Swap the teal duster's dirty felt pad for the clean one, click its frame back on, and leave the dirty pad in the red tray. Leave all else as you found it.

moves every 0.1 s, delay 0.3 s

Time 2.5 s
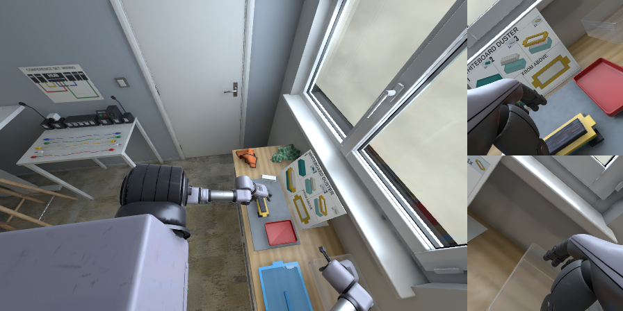C552 R615712257500600500599500513096t515488623i526605624m505606625r484606622l460602603e536624206 L540718338500600500401500487096t515512623i526395624m505394625r484394622l460398603e442645313

hold
B500501504
B498504514
B496508528
B494511542
B493514554
B491516562
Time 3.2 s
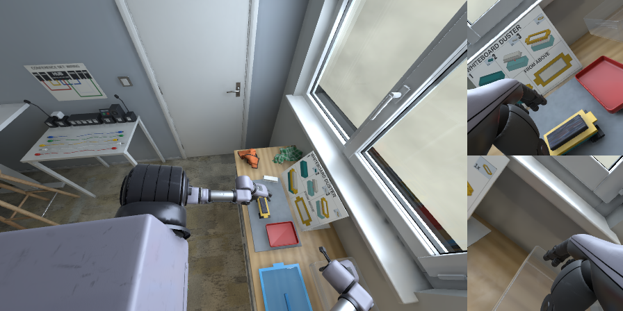C553 R616712257500600500599500513096t515488623i526605624m505606625r484606622l460602603e536624205 L540718338500600500401500487096t515512623i526395624m505394625r484394622l460398603e443645313

B490518569
B490518572
B490519573
B490518570
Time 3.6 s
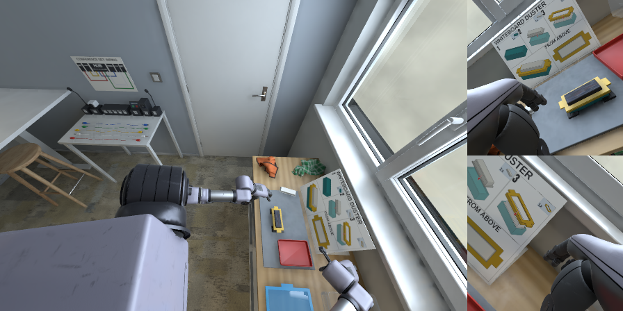C552 R615712257500600500599500513096t515488623i526605624m505606625r484606622l460602603e536624203 L540718338500600500401500487096t515512623i526395624m505394625r484394622l460398603e445645312

B491517566
B492515558
B493512548
B495509536
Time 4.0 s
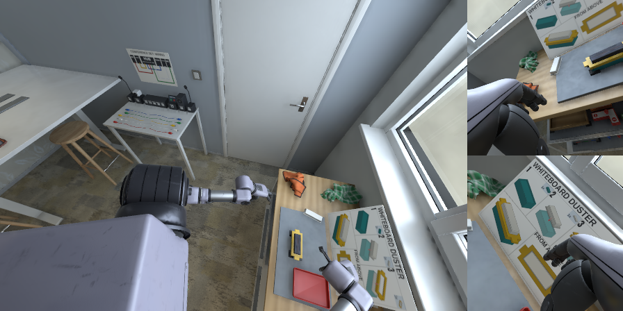C552 R615712257500600500599500513096t515488623i526605624m505606625r484606622l460602603e536624203 L540718338500600500401500487096t515512623i526395624m505394625r484394622l460398603e445645313

B497506522
hold
hold
hold
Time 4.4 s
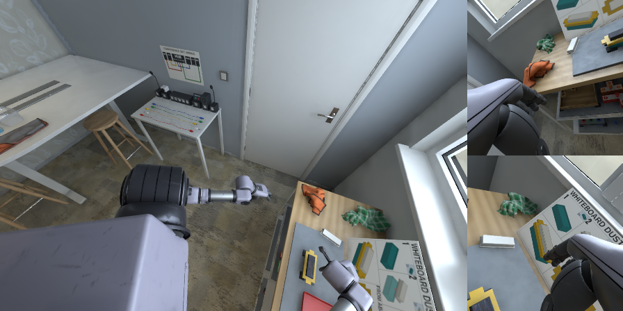C552 R615712257500600500599500513096t515488623i526605624m505606625r484606622l460602603e536624205 L540718338500600500401500487096t515512623i526395624m505394625r484394622l460398603e443645313

hold
hold
hold
hold
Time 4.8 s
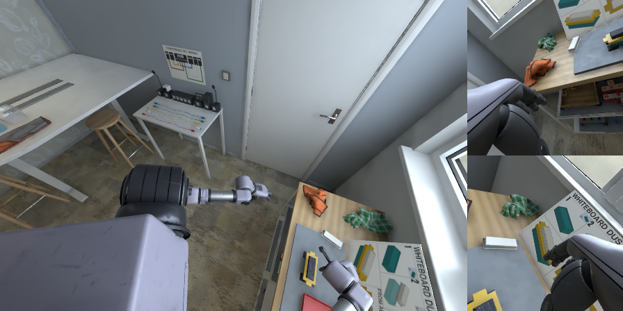C552 R615712257500600500599500513096t515488623i526605624m505606625r484606622l460602603e536624206 L540718338500600500401500487096t515512623i526395624m505394625r484394622l460398603e442645313

hold
Lr501511501l501502501
Lr504542494l505524507
Lr505563467l511553495
Lr503550447l512560467
Lr501522457l507538454
Lr500504479l501510466
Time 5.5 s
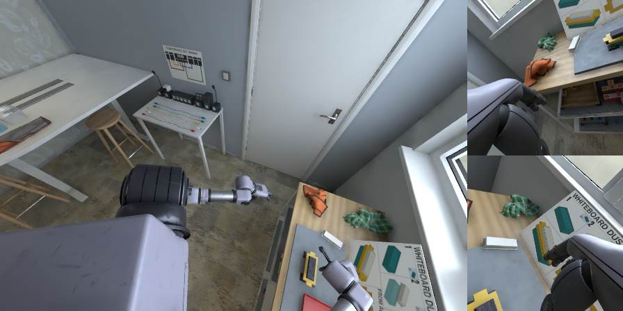C552 R615712257500600500599500513096t515488623i526605624m505606625r484606622l460602603e536624206 L540718338500600500401500487096t515512623i526395624m505394625r487423620l464413609e442645313

Lr500501493l499498485
Lr500500495l500499494
Rt507504501i500503499m500501500
Rt537527501i501509496m500509499r500504499 Ll500501498
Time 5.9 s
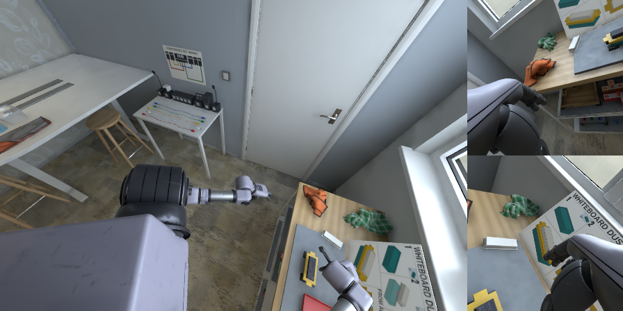C552 R615712257500600500599500513096t515488623i526605624m505606625r484606622l460602603e536624206 L540718338500600500401500487096t515512623i526395624m505394625r489460570l473463564e442645313

Rt558557487i503525486m500522495r499514495l499505497
Rt550582467i504532477m500539482r497528485l498510493
Rt510587453i503529476m500535479r497531480l496517486
Rt485561464i502515485l496516484
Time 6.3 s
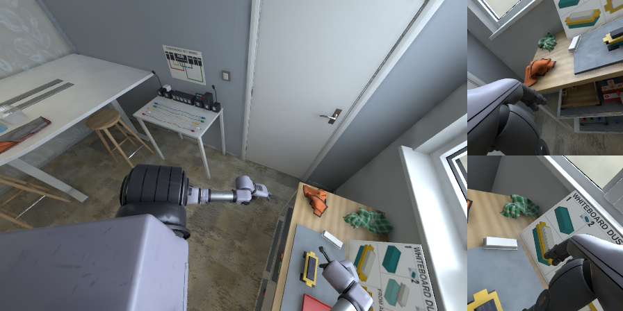C552 R615712257500600500599500513094t539502625i526610622m505612625r484609621l460602603e536624206 L540718338500600500401500487096t515512623i526395624m505394625r489460566l473462560e442645313

Ri501504495l498507493
Rt488509497i500499501m500500501
Rt495494506i497477518m500478515r501489509l500501499
Rt492480512i494443526m500425517r505450520l505477513
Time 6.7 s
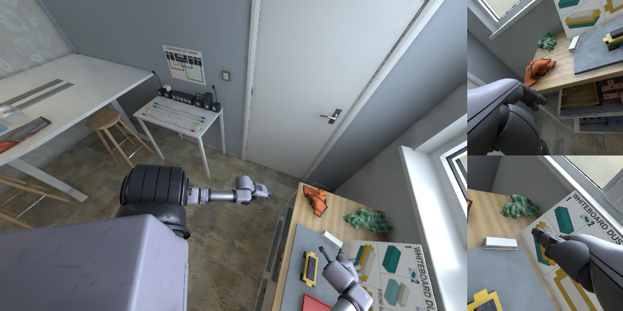C552 R615712257500600500599500513033t566597578i530640602m505651604r480642601l456619589e536624206 L540718338500600500401500487096t515512623i526395624m505394625r489460566l473463560e442645313

Rt483465511i492422518m500399481r508410499l513437508
Rt471456502i494435504m500422454r507415460l516423477
Rt471463495m500467456r503451447l510448458
Rt480476495i499487497l503481466
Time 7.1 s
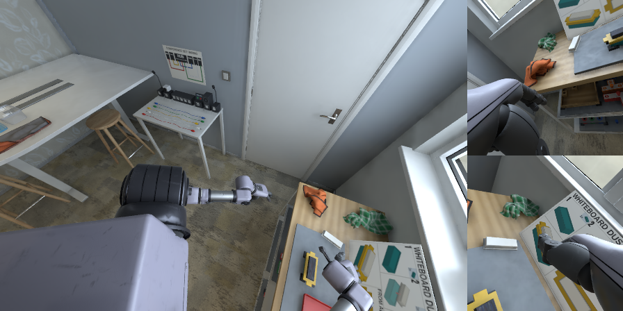C552 R615712257500600500599500513000t555589585i525600626m505599625r484609619l460605600e536624206 L540718338500600500401500487096t515512623i526395624m505394625r489460566l473463560e442645313

Rt490490495i500497499m500499494
Ri500497499m500500498r500500497l500500495
R503502499502499495500t498499497l500500496 L508499493499501500500t500497501i500503501m500504500
R508506497504498488500 L520496482497501499500t500494502m500503501
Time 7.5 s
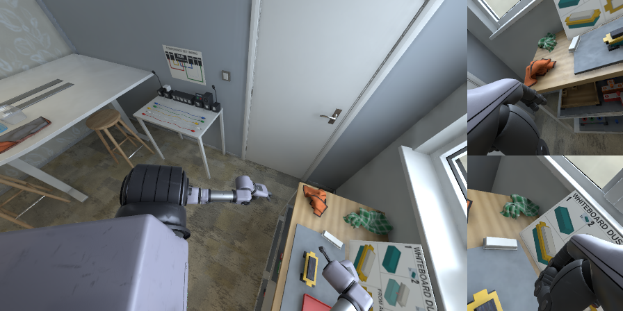C552 R615712257500600500599500513000t524546584i521550625m505543576r489540568l473538564e536624206 L540718338500600500401500487096t515512623i526395624m505394625r489460566l473463560e442645313

R509509494506497483500l500500499 L530493472496502499500t500478504i499511503m500511501r500500498l500500498
R510507494509495479500 L535490467495504499500t500499500i500501500m500501500r500499500l500499500
R506504495510493478500 L537488464494504499500t500504499r500500501
R501500495511491478500 L538486463493504499500r500500501l500500501
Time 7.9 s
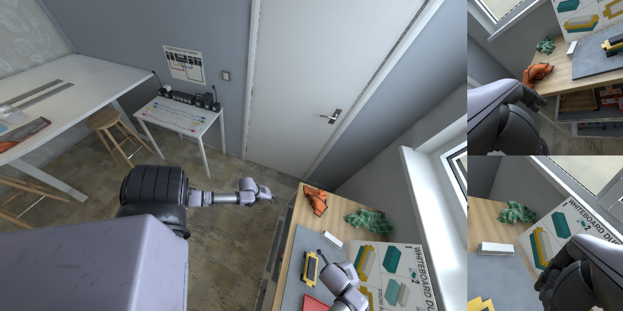C552 R618714257512599504598488515000t521545580i520548625m505543574r489540566l473537560e534626205 L546717333501600497401500488096t515508624i526397625m505397626r489460566l473463560e445647310

R496498497511489482500 L533486466494504500500
R496497497507491488500e495509485 L525488473495504500500
R499497497504496493500e498504491 L522489477495504500500
L518491482496503500500
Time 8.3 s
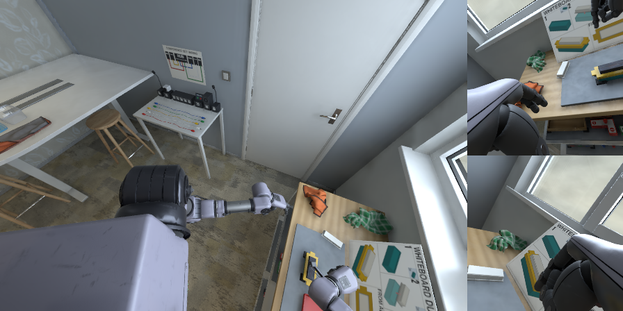C552 R621714255540589522587456522000t521545580i520547625m505543574r489540566l473538560e527634200 L562712317502599488400501494095t515508624i526398625m505398626r489460566l473462560e459652300

L510495490498502500500
R499500500500500500500
hold
hold
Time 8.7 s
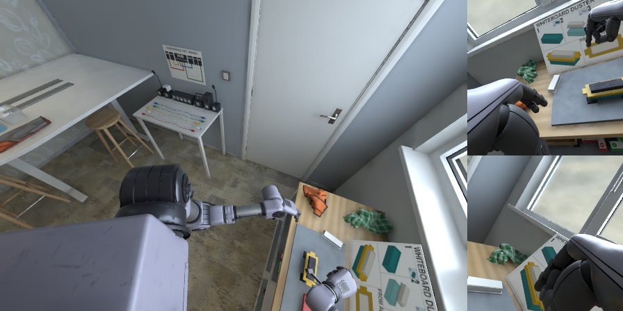C552 R620713255546584529582447524000t521545580i520547625m505543574r489540566l473538560e526637196 L571707308501598482400501499096t515508624i526398625m505398626r489460566l473462560e468653294

L500500500
L505500497499500501500
R500500500 L514500491498502501500
L526498483497504501500
L535495475496507502500
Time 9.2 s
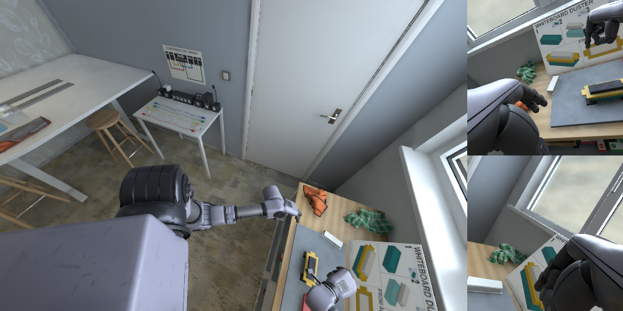C552 R620713255546584529581447524000t521545580i520547625m505543574r489540566l473538560e525637196 L571707307501598482400501499096t515508624i526398625m505398626r489460566l473462560e469653294

L543490466495510502500
L549483458494512502500
L551476451494514502500
L548470448494515501500
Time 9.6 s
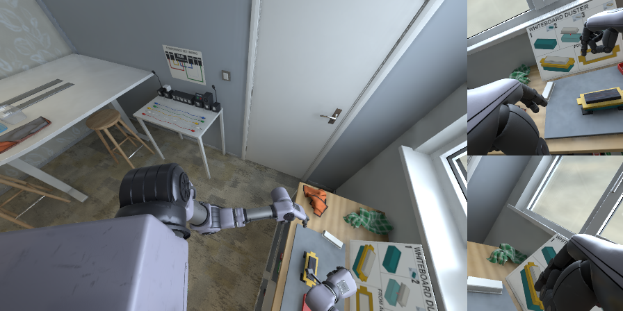C552 R620713255546584529581447524000t521545580i520547625m505543574r489540566l473538560e525637196 L580707300497597478400498505096t515508624i526398625m505398626r489460566l473462560e481652290

L542466449495516500500
L533467454496515499500
L525470461497512499500
L517477472498509500500
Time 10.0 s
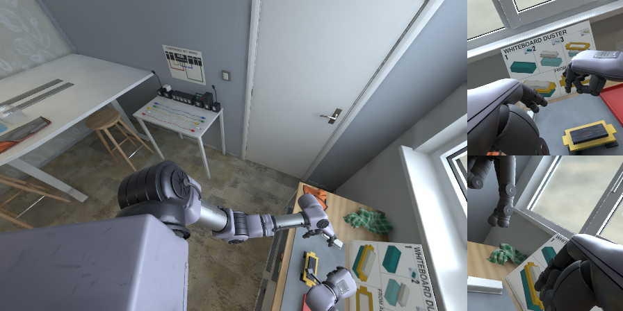C552 R620713255546584529581447524000t521545580i520547625m505543574r489540566l473538560e525637196 L601697280489595470403497526096t515508624i526398625m505398626r489460566l473462560e506644282

L508488485499505500500
L503495494499502500500
hold
hold
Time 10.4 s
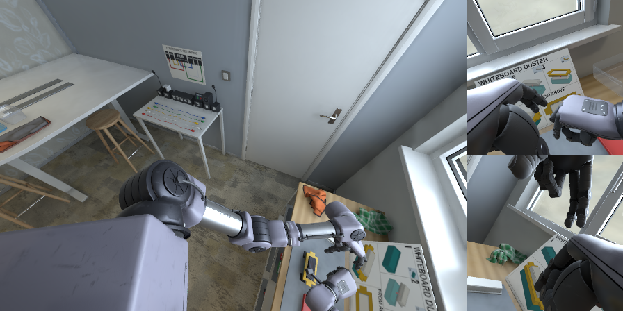C552 R620713255546584529581447524000t521545580i520547625m505543574r489540566l473538560e525637196 L613684263484594469410499544096t515508624i526398625m505398626r489460566l473462560e521634276

hold
hold
R502497499500499499500
R506491496501498495500e499501498
R512484492502497491500e495505495
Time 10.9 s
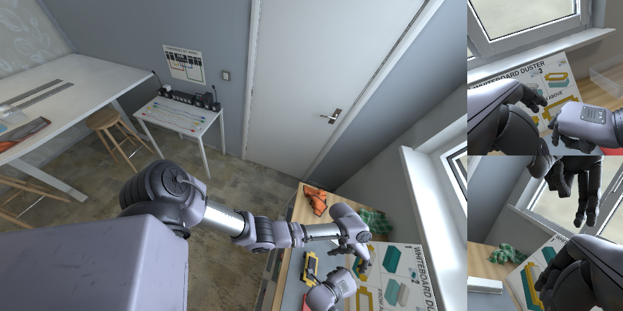C552 R620713255546584529581447524000t521545580i520547625m505543574r489540566l473538560e525637196 L614683261483593468411500545096t515508624i526398625m505398626r489460566l473462560e522633276

R514478488503495488500
R515470485504492484500
R512465483503488483500
R506465483501485484500 L500500500
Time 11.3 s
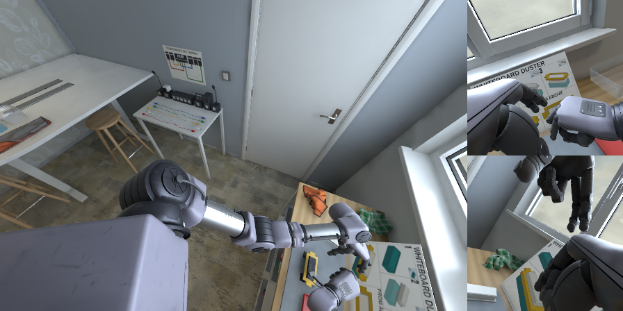C552 R623710253551580531577442526000t521545580i520547625m505543574r489540566l473538560e525638195 L613684262484593468411500545096t515508624i526398625m505398626r489460566l473462560e522633276

R498466484499482486500
R489464491498477487500
R478465505496472491500
R469470513493470495500
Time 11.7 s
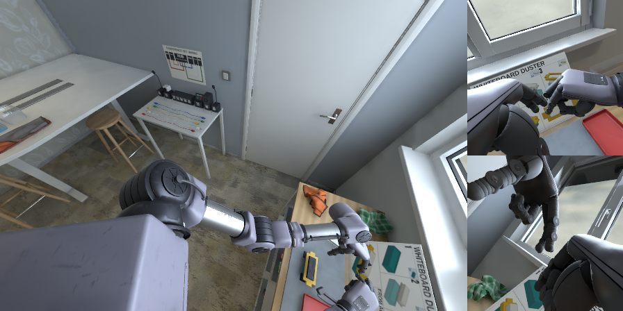C552 R629695247562566544556425534000t521545580i520547625m505543574r489540566l473538560e522641189 L613683262484593468411500545096t515508624i526398625m505398626r489460566l473462560e522633276

R465479511490472500500
R465487503487476504500
R470492494485481507500
R475496489485486508500
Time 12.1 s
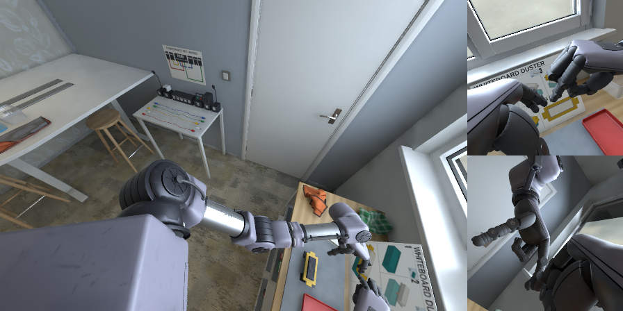C552 R620680248550561562527421556000t521545580i520547625m505543574r489540566l473538560e517645186 L614683262484593468411500545096t515508624i526398625m505398626r489460566l473462560e522633276

R480498487487491507500
R486499489490494506500
R491500493493496504500
R497500497497499502500
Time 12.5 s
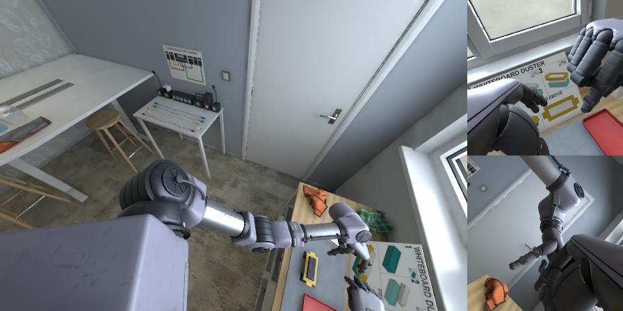C552 R605677246526577558514438577000t521545580i520547625m505543574r489540566l473538560e513646188 L613683262483593468411500545096t515508624i526398625m505398626r489460566l473462560e522633276

R499500499499500501500
hold
hold
R500500501
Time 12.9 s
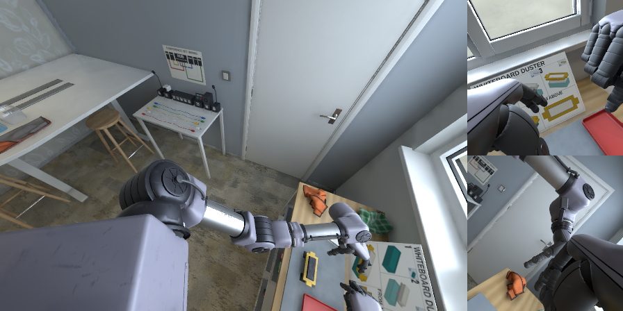C552 R601677242519584551513447584000t521545580i520547625m505543574r489540566l473538560e512646188 L614683262484593468411500545096t515508624i526398625m505398626r489460566l473462560e522633276

R500502501 L500502500
R500506500e500506500 L500506500e500506500
R500512500e500513500 L500512500e500513500
R499518500e500519500 L499518500e500519500
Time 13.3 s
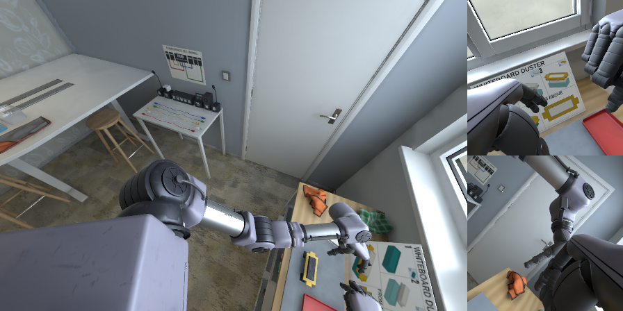C552 R601677242518584550513447584000t521545580i520547625m505543574r489540566l473538560e512646189 L613683262484593468411500545096t515508624i526398625m505398626r489460566l473462560e522633276

R500523500e500521500 L500522500e500521500
R500526500e501521499 L500526500e500521501
R500525500e501520499 L500525500e500520501
R500520500e500520500 L500521500e500520500
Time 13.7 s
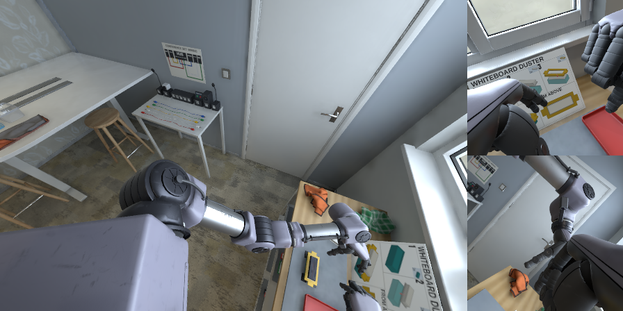C552 R601678242518584550513447584000t521545580i520547625m505543574r489540566l473538560e512645189 L613684262483593468411500545096t515508624i526398625m505398626r489460566l473462560e522631276

R500520500e500520500 L500520500e500521500
R500520500e500520500 L500519500e500521500
R500520500e500520500 L500520500e500520500
R500519500e500520500 L500519500e500520500
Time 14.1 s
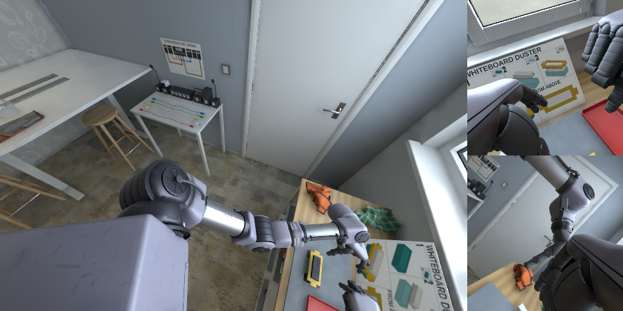C552 R601679242518584550513447584000t521545580i520547625m505543574r489540566l473538560e512645188 L613685262484593468411500545096t515508624i526398625m505398626r489460566l473462560e522631276

R500520500e500520500 L500520500e500520500
R500520500e500520500 L500521500e500520500
R500521500e500521500 L500521500e500521500
R500520500e500521500 L501519500e500521500
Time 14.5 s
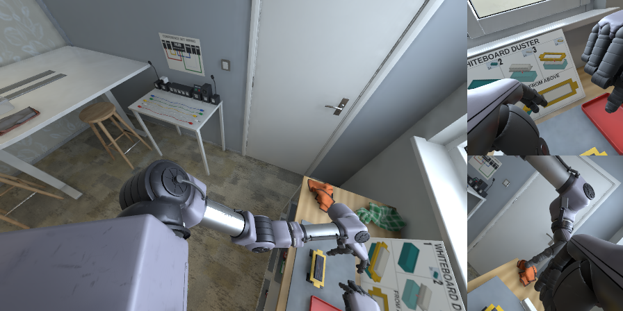C552 R601679242518584550513447584000t521545580i520547625m505543574r489540566l473538560e512645188 L613685262484593468411500545096t515508624i526398625m505398626r489460566l473462560e522632276

R500521500e500521500 L500520500e500521500
R500521500e500520500 L500521500e500521500
R500520500e500520500 L500521500e500520500
R500520500e500521500 L500520500e500521500
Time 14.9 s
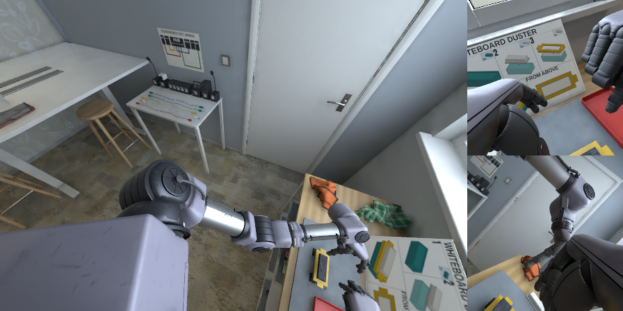C552 R601679242518584550513447584000t521545580i520547625m505543574r489540566l473538560e512645188 L614685262484593468411500545096t515508624i526398625m505398626r489460566l473462560e522631276

R500518500e500520500 L500517500e499521500
R500514500e500520501 L500515500e499521499
R500509500e500515501 L500510500e500515500
hold
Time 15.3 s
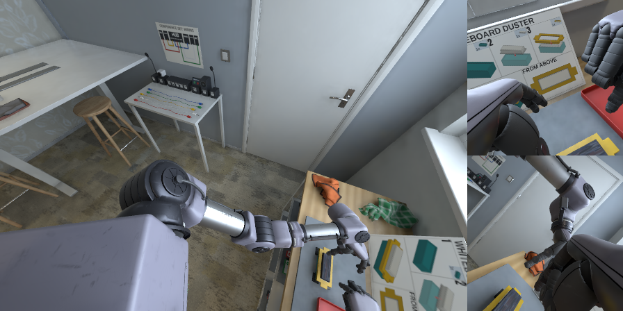C552 R601679242518584550513447584000t521545580i520547625m505543574r489540566l473538560e512645188 L614685262484593468411500545096t515508624i526398625m505398626r489460566l473462560e522631276

hold
hold
hold
hold
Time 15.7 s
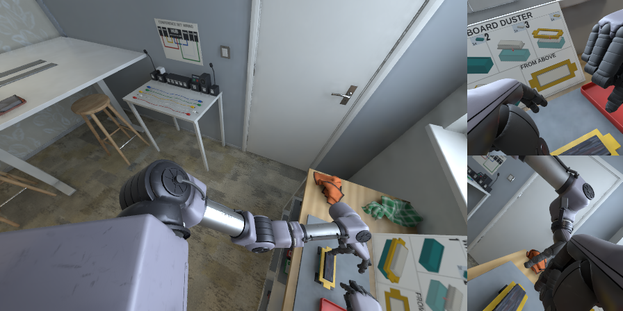C552 R601677242518584550513447584000t521545580i520547625m505543574r489540566l473538560e512646189 L614683262484593468411500545096t515508624i526398625m505398626r489460566l473462560e522633276

R501504503 L492513500502499498500t500498500i500503500m500502500
R502509507500499500500 L484525500505498497500t500495500i499507500m500505500
R501513509 L480535500505497498500t500492500i499509500m500508500
R502514511500499500500 L484535501504497498500t500490500i499510500m500510500
R504514514500498500500 L491532501503498498500t500489500i499510500m500511500
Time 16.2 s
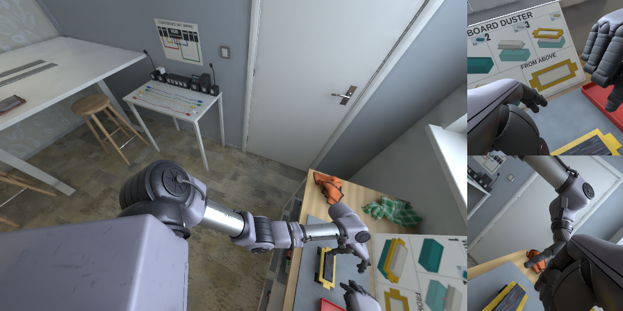C552 R601678242518584550513447584000t521545580i520547625m505543574r489540566l473538560e512646189 L613685262485594469410500545094t515508624i526399625m505398625r489460566l473462560e520634275

R504516514500498500500 L497525500t500489500i499510500m500511500
R504517513 L500514500t500489500i499510500m500511500
R504516511500499500500 Lt500489500i499511500m500511500
R503515510 Lt500495500i500499500m500511500
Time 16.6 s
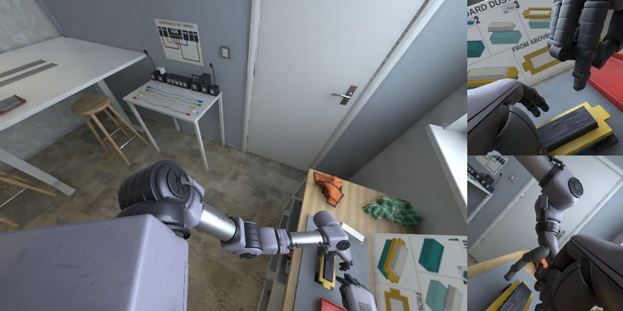C552 R602684247517584551511447584000t521545580i520547625m505543574r489540566l473538560e515644191 L606700262489596474409500541071t515496625i524411625m505409625r489460566l473462560e513639273

R502514507499499499500 Lt500492500i500503500m500503499
R500512505 Lt502473495i499512498m500510496r500500497l500500498
R500511502500500500500 Lt503457487i498522496m500519493
R500508501 Lt504454485i498523495m500522493r500500497l500500497
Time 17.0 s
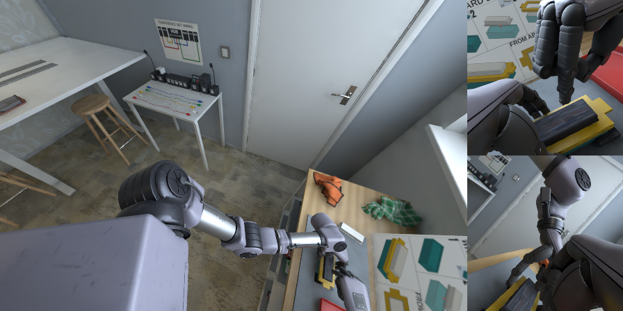C552 R603691252516584551510447584000t521545580i520547625m505543574r489540566l473538560e520641193 L606703262489596475409501541055t515489625i524419626m505419626r489460566l473462560e513639273

R501507500 L500500500t504454484i498526494m500525492r500500497
R500506500 Lt505454484l500500498
R500507500 Lr500500497l500500498
R500507500i500498500 Li498526495r500500497l500500498
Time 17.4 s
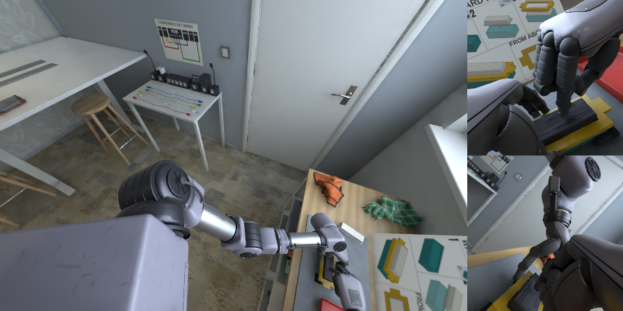C552 R604695254516585551509447584000t521545580i520547625m505543574r489540566l473538560e523640193 L606703262489596475409501541052t514486624i524419625m505419625r489460563l473462557e513639273

R499508499
R499509499i500498499 Lm500525493r500499497l500499498
R499511500i500499500
R498512499 L500498500
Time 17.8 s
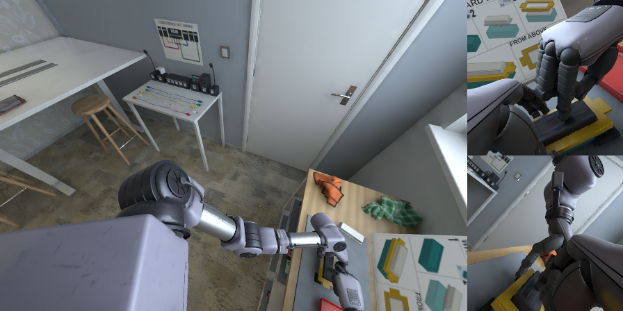C552 R604698254516584551509447584000t521545580i520548625m505543574r489540566l473538560e524639193 L606703262489596475409500541052t514486624i524419625m505419625r489460559l473462555e513639273

R497513499i500501500 L499495500t506454484r500499499l500499498
R497513499 L499493500
Ri500498499 L499494500
L499496500
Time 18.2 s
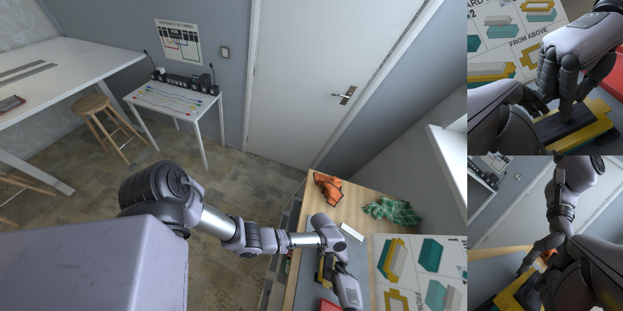C552 R604699254516584552509446584000t521544580i520548625m505543574r489540566l473538560e526638192 L606703262489596475409500541052t514486624i524419625m505419625r488459557l473461553e513639273

R497511500 L499496500
R497503500498500500500 L499495500
R497493500 L500493500
R498480500 L503483501499500501500
